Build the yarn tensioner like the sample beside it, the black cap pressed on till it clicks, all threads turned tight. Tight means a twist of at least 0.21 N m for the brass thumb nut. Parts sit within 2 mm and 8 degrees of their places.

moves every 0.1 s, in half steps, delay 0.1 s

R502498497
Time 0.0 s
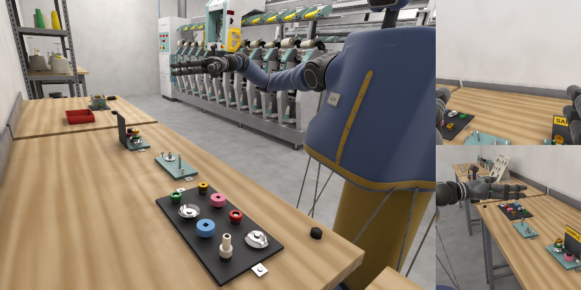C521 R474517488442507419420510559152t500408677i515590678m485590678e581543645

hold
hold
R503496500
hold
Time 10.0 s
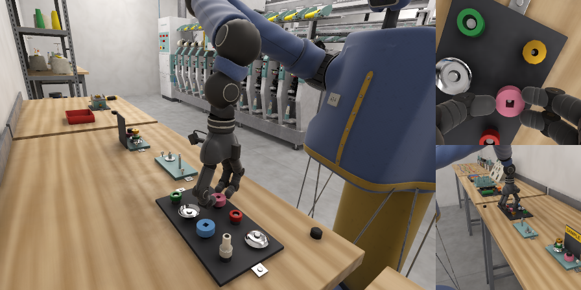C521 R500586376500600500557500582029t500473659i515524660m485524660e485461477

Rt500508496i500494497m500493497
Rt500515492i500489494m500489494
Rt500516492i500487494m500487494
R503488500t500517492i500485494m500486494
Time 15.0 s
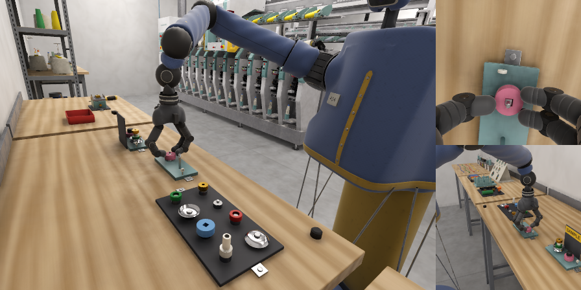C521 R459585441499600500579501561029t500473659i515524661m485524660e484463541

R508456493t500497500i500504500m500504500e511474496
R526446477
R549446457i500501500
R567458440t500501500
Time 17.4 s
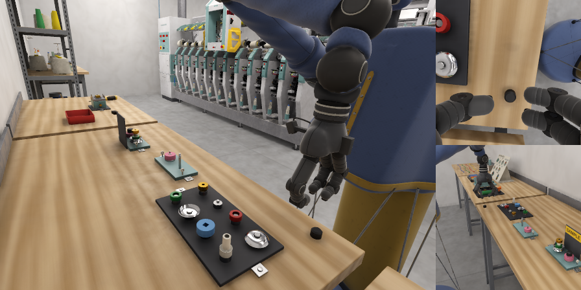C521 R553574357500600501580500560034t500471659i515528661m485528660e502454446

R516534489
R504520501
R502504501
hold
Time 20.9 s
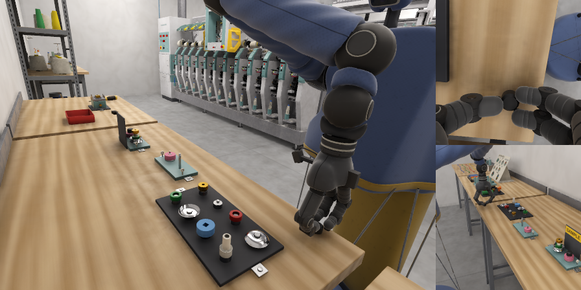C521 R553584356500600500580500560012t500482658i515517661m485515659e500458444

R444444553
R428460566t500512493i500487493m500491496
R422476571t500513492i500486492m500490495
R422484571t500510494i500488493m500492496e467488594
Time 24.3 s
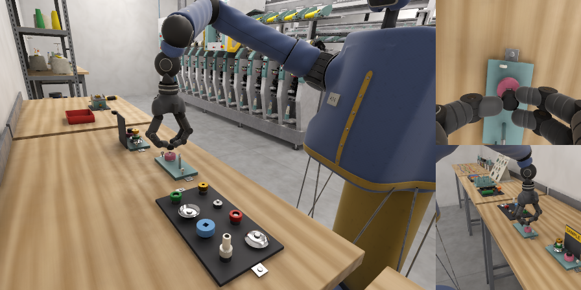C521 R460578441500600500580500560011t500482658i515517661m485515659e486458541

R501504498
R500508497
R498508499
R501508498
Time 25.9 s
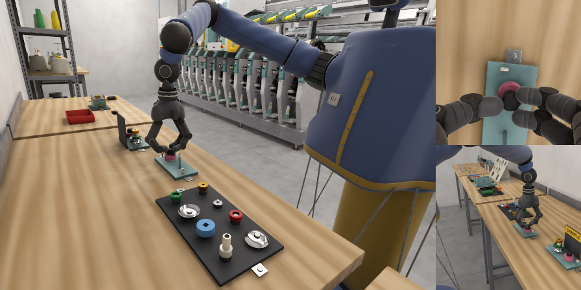C521 R459582441499600500580501560012t500483657i515518660m485516659e484462541

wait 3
R504498498
R504496498
R504494498t500512492i500486493m500489494
Rt500511494i500487494m500491495
Rt500510494i500488494
Rt500512493i500487493m500490494
Rt500510495i500490495m500492496
R504496498501500498500t500503498i500496498m500497498
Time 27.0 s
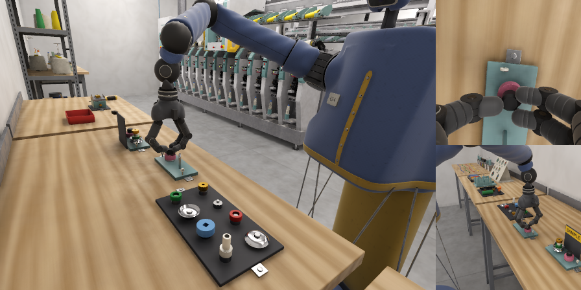C521 R459582441499600500580501560011t500482658i515518660m485515659e485462541

Rt500499500i500501500m500501500
R504496498500500500500t500498500i500502500m500503500
Rt500496500i500504500m500504500
Rt500496500i500504500m500505500
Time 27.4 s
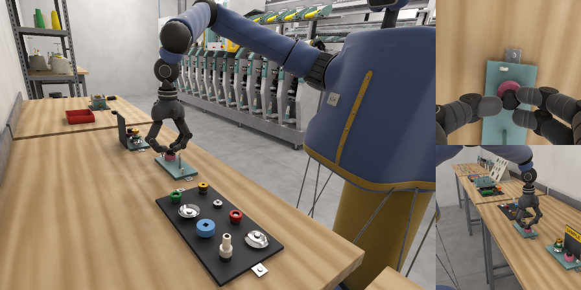C521 R459582441500600500580500560016t500480658i515520660m485517659e485462541

Rt500497500m500504500
Rt500498501
R501494498m500502501
R502476497
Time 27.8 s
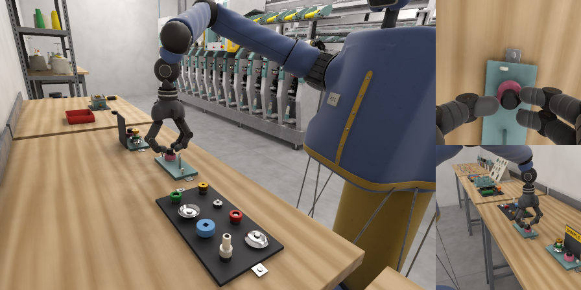C521 R459582441500600500580500560022t500477658i515522660m485521660e485461541

R507458491
R517452465
R528456438e501476447
R537470417e495480428
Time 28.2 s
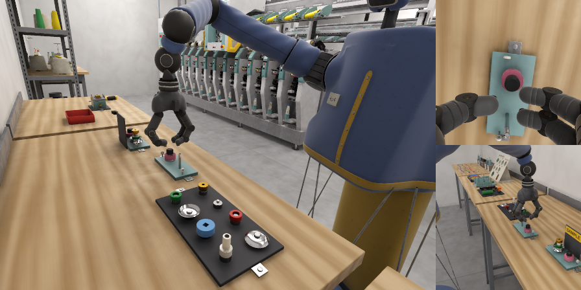C521 R461574435500600500580500560023t500477659i515522660m485522660e486458539

R544482405e502470413
R545490403e510462406
R545490403e507476409
R545492403e501496414
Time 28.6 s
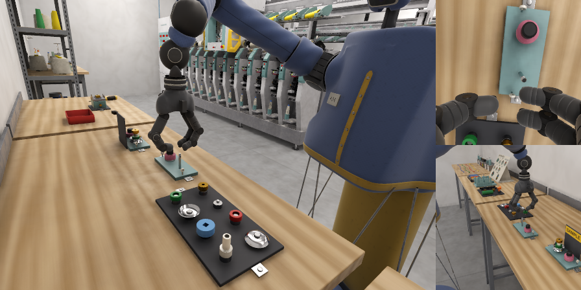C521 R470570415500600501580500560023t500477659i515522660m485522660e487450519

R545496403e499506413
R545496403e502506413
R545496403
R546496402
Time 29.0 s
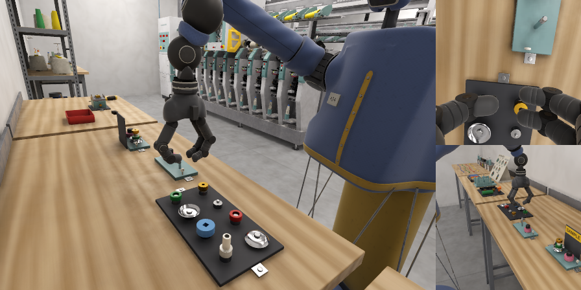C521 R481569390500600501580500560023t500477659i515522660m485522660e488449494

R545498403
R545498403
R545500403e521508408
R545498403
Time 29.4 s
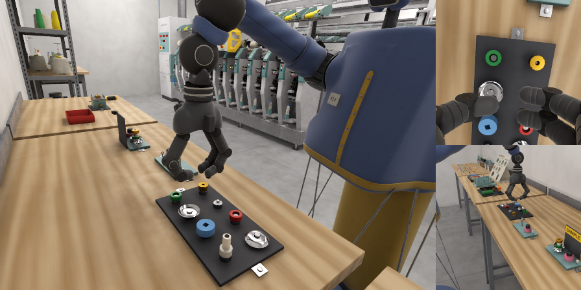C521 R490570369500600501580500560023t500477659i515522660m485522660e491451473

R545498403
R544502405
R544504405
R540506412
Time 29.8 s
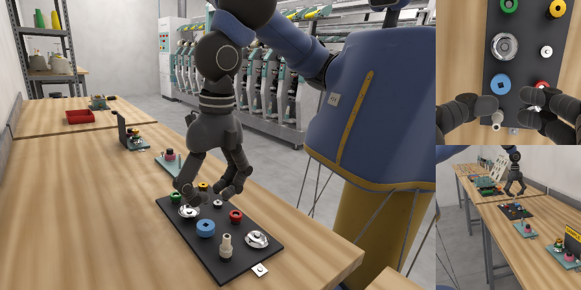C521 R498570350500600501580499560023t500477659i515522660m485522660e496453458

R536510424e533516429
R524518453
R512524479
R504516495
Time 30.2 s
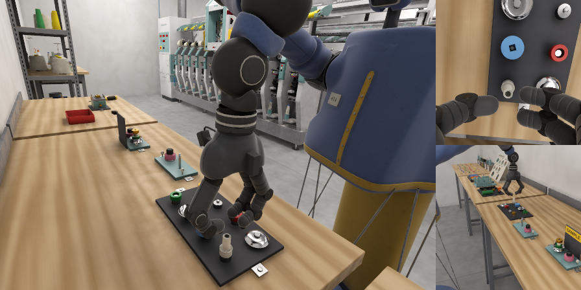C521 R504574336500600501580500560023t500477659i515522660m485522660e503457441

hold
hold
hold
hold
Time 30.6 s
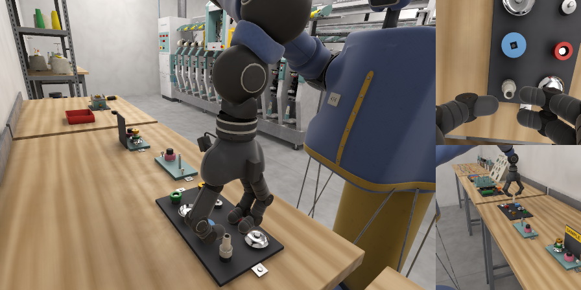C521 R504575336500600500580500560023t500477659i515522660m485522660e502458441

hold
R500498503
hold
hold
hold
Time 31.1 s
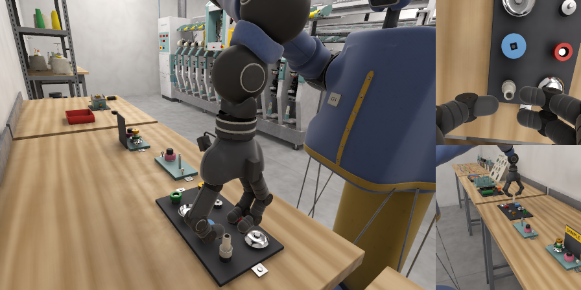C521 R504575336500600500580500560023t500477659i515522660m485522660e502458442

R500522503
R499546504
R499546502
R502534501
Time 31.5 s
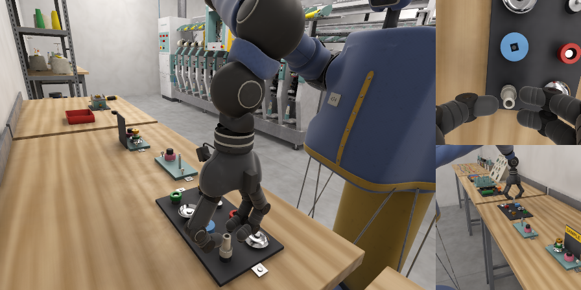C521 R503583336500600500580500560023t500477659i515522660m485522660e500463441

R502520501
R502512501
R503506500
hold
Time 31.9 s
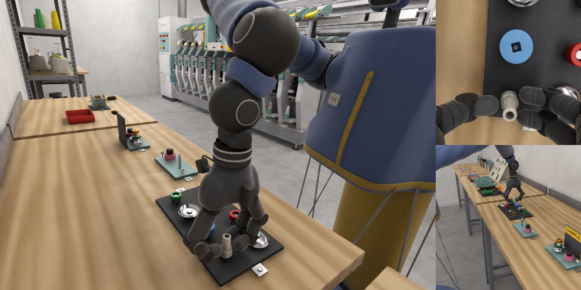C521 R503587336500600500580500560023t500477659i515522660m485522660e500465440

R502498501
hold
Rt500505500i500495500m500496500
Rt500506500m500495500
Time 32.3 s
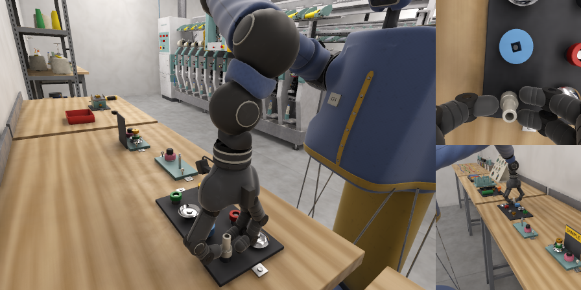C521 R503587336500600500580500560021t500478659i515521660m485521660e499465440

Ri500495500m500495500
Rt500499500i500495500m500495500
Rt500501499i500498499m500498499
Rt500508495i500494496m500494496
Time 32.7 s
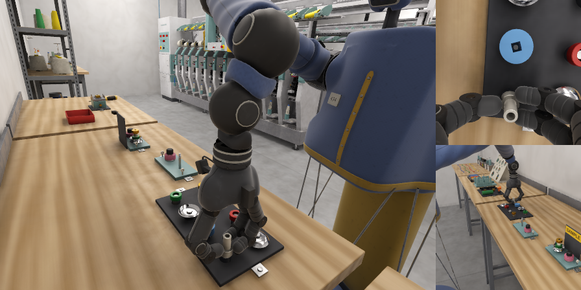C521 R503586336500600500580500560014t500480659i515516661m485516661e499465440

Rt500515491i500490494m500490494
Rt500515491i500488493m500488493
R503494500t500516491i500486493m500486493
R503480500
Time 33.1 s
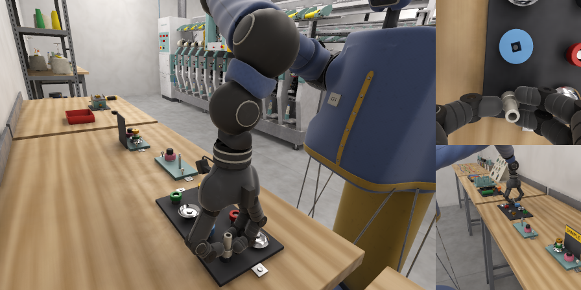C521 R503586336500600500580500560012t500482658i515517660m485516660e500465440

R502462501
R497446510i500485492
R493436522
R482444552e489460553
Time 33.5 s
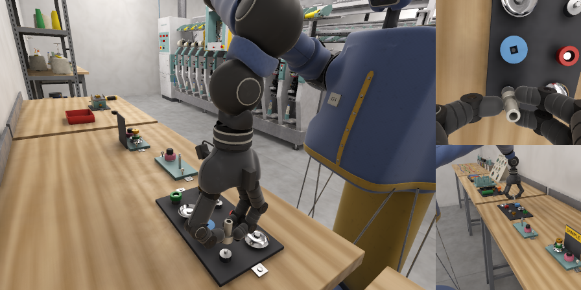C521 R503576339500600500580500560012t500482658i515517661m485516661e500458444

R471460579
R465472594
R464482599
R463488600t500514492
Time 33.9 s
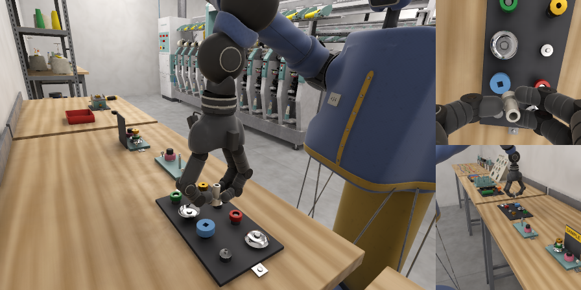C521 R495570358500600499580501560012t500482658i515517661m485516661e494452464

R464490599e476486590
R465492597
R465494597
R463498596
